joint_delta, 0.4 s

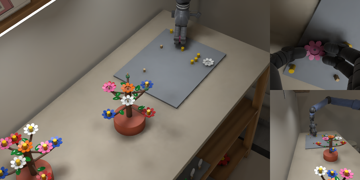R joints 114 57 -127 97 -70 12 27, 753 -501 20, 0 4 -100, -19 98 4, 34, tips 0 -29 159, 15 27 161, -15 27 160. Torso joints 551. Base. Camera 306 1153 1390, 27 -65 -71, -93 -36 -3

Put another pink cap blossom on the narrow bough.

R502500501501497501500484t500502499i500491499m500491499 B500500500
